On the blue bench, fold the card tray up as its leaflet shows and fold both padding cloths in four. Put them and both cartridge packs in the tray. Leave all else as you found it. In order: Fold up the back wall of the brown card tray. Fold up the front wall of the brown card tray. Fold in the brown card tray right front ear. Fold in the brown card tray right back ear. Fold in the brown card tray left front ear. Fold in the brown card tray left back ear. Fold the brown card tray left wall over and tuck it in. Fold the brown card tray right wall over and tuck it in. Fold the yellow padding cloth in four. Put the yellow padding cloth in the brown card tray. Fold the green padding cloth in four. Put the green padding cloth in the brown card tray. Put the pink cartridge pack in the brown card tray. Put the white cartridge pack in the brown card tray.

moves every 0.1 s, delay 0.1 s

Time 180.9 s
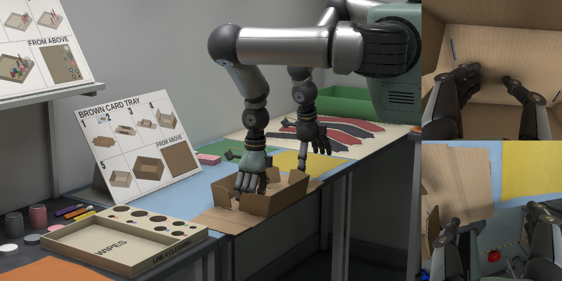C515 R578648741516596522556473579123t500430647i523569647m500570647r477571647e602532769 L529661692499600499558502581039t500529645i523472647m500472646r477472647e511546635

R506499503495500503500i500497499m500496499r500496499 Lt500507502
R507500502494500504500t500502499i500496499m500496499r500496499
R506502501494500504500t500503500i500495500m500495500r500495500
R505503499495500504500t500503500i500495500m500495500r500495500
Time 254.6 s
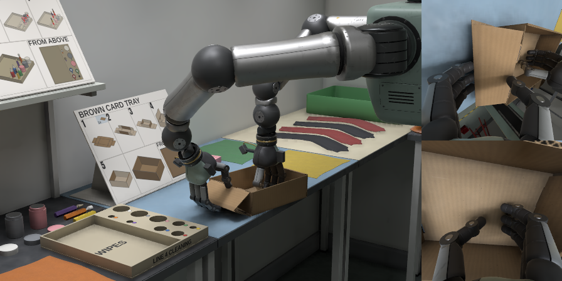C515 R540662708502600503558497581026t500480642i523524645m500524645r477525645e581549750 L504652679545580539561441553058t500536645i523461647m500461647r477461647e503553592

L507493506497500504500t500501500i500504500
Lt500501500i500504500
L504497504
L502500502499500500500
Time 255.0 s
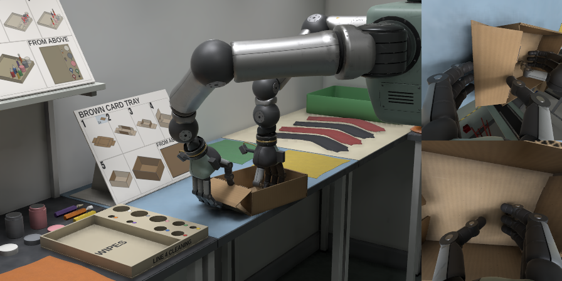C515 R540662707502600503558497581026t500481642i523525645m500524645r477525645e581549750 L505650680541584536563446555058t500537645i523460647m500460647r477461647e502551592

hold
hold
L504498504499500502500i500502500m500502500r500502500
L507495506498500503500
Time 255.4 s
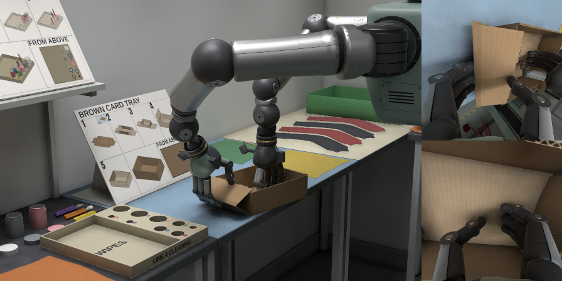C515 R540662707502600503558497581026t500481642i523525645m500524645r477525645e581549750 L505650680541584536563446556058t500537645i523461647m500461647r477461647e502551593

L508495507497500503500
L508495507497500503500
L508495507497501504500
L508496507496501505500t500501500
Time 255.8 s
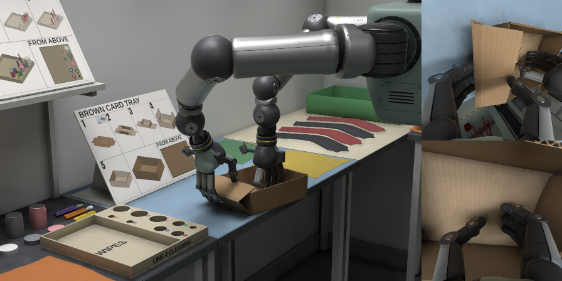C515 R540662708502600503558497581026t500481642i523525645m500524645r477525645e581549750 L508648682537587533565451557058t500537645i523461647m500461647r477461647e502549595

L508497507496500505500
L508497507496500504500
L508497507496500504500
L508498508496500505500
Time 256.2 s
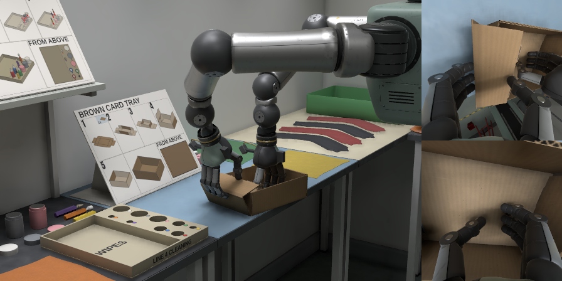C515 R540662707502600503558497581026t500481642i523525645m500524645r477525645e581549750 L511646685531591527569459560059t500538645i523461647m500461647r477462647e502546599

L508499507495500506500
L508499507495500505500t500499500
L508500507496500505500
L508500507496500505500r500502500
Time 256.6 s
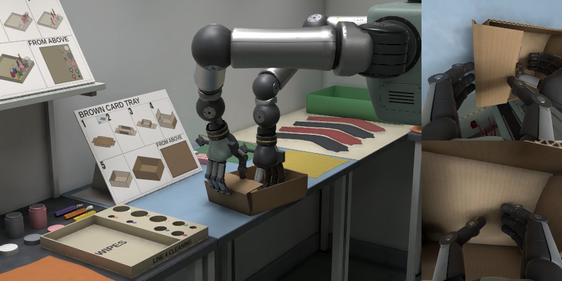C515 R540662707502600503558497581026t500481642i523525645m500524645r477525645e581549750 L514646687524595521571468562059t500538645i523461647m500461647r477462647e502544605

hold
hold
hold
L501506501499500501500
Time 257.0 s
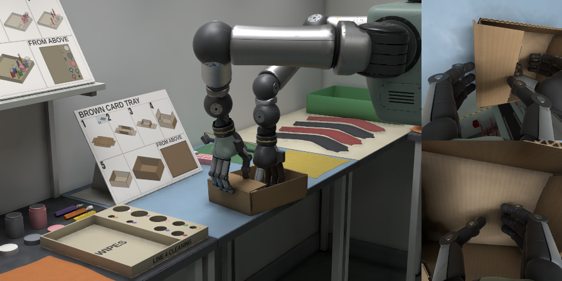C515 R540662708502600502558497581026t500480642i523524645m500524645r477525645e581549750 L516646689520596518572473563058t500538645i523461647m500462647r477462647e503543609

L501511501
L501513501t500501500
L501512500
L501508500
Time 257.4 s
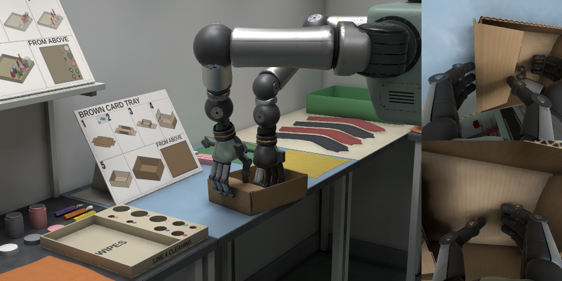C515 R540662708502600502558497581026t500480642i523524645m500524645r477525645e581549750 L516649689519597517573474564057t500537645i523462647m500462647r477463647e503545611

L501504500500500500500
hold
hold
L500502500i500502500m500502500r500501500
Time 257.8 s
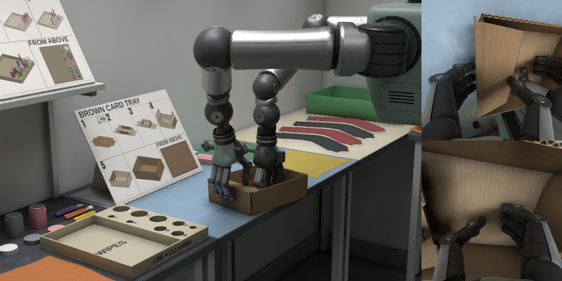C515 R540662708502600502558497581026t500480642i523524645m500524645r477525645e581549750 L516651689520597517573474564057t500537644i523462647m500463647r477463647e503546611

L500503500499500501500t500497500r500502499
L500504500t500494499i500503499m500503499r500503499
L501504500499500501500t500494500
L500504500498500502500
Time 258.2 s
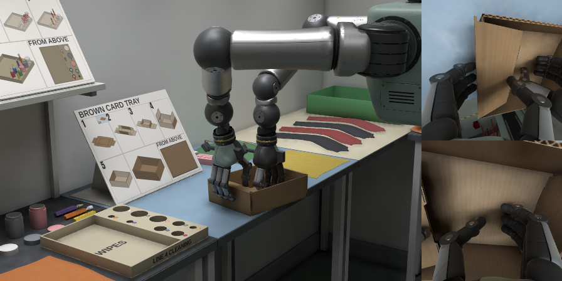C515 R540662708502600502558497581026t500480642i523524645m500524645r477525645e581549750 L516652689519597517573474564055t500537644i523464647m500464647r477465646e503546611

L500504500m500501500
L500504500
L499504499498500502500
L499504499m500501500
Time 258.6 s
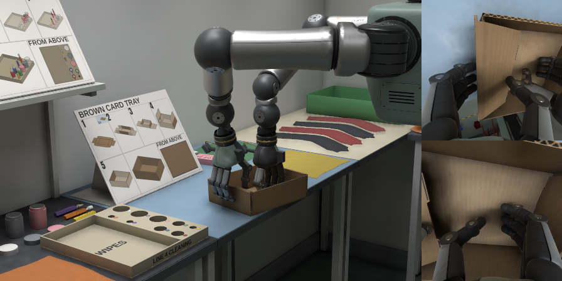C515 R540662708502600502558497581026t500480642i523524645m500524645r477525645e581549750 L516653689518597516573476564052t500535645i523465646m500465646r477465646e503547613

L499503499498500502500
L499503498
L498503498498500502500
L498504498
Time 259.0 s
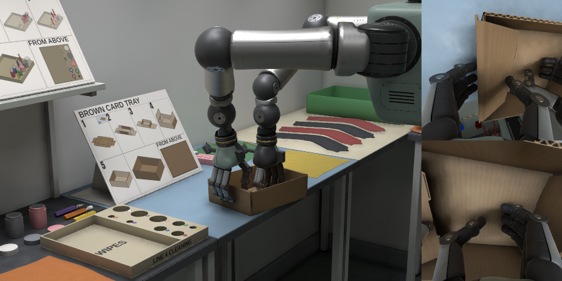C515 R540662708502600502558497581026t500480642i523524645m500524645r477525645e581549750 L515654689516598514574479564051t500534645i523465646m500466646r477466646e504546614

L498504498498500502500
hold
L498503498499500502500t500495499i500503500m500503500r500503500
L498503498498500502500
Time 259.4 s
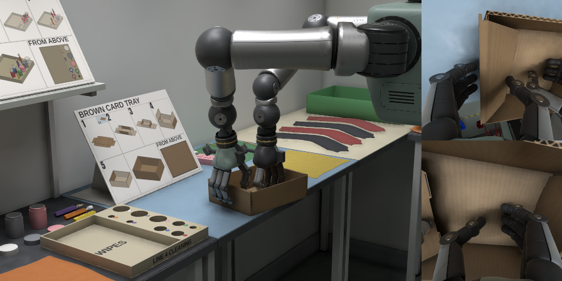C515 R540662708502600502558497581026t500480642i523524645m500524645r477525645e581549750 L515655688514598511574482564051t500534645i523465646m500466646r477466646e504547616

L499502499498500502500
L499501499t500494499i500502500m500502500r500502500
Li500502500r500502500
Lm500502500
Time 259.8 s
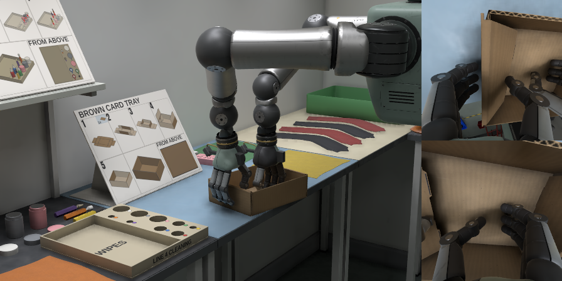C515 R540662708502600502558497581026t500480642i523524645m500524645r477525645e581549750 L514656688512599510575485565047t500533644i523468646m500468646r477468646e504547617

Lr500502500
Lt500494500i500501500
Li500501500m500501500
Li500502500m500501500r500501500
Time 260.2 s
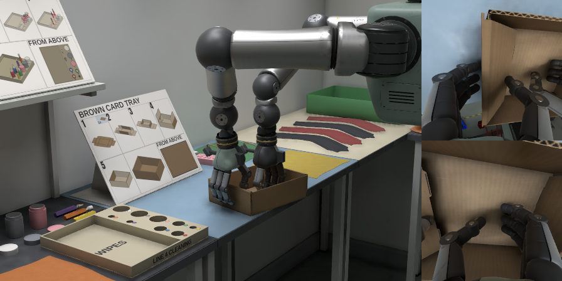C515 R540662708502600502558497581026t500480642i523524645m500524645r477525645e581549750 L514656688511599510575485565045t500533645i523469646m500470646r477471646e504547617

Lt500494499m500502500r500501500
Lt500494499i500502500r500502500
Lt500494499i500502500m500502500
Lt500494499r500502500
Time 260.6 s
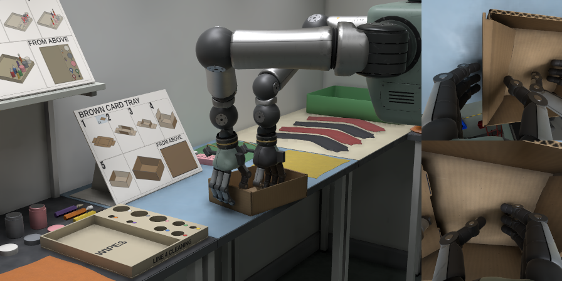C515 R540662708502600502558497581026t500480642i523524645m500524645r477525645e581549750 L514656688511599510575485565041t500531645i523471646m500472646r477472646e504547617

Lt500494499m500502500
Lt500494499i500501500r500502500
Lt500494499i500502500
Lt500494499m500501500
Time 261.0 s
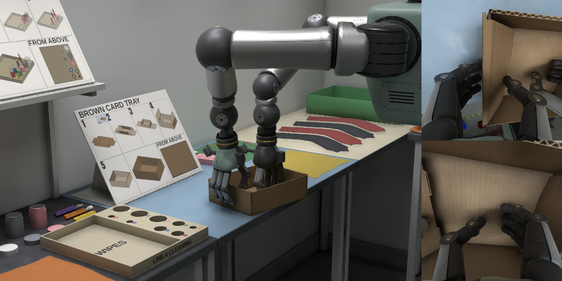C515 R540662708502600502558497581026t500480642i523524645m500524645r477525645e581549750 L514656688511599510575485565038t500529645i523473646m500473646r477474646e504547617

Lt500494499m500501500r500501500
Lt500494499i500501500m500501500r500501500
Lt500494499i500501500m500501500
Lm500501500r500501500
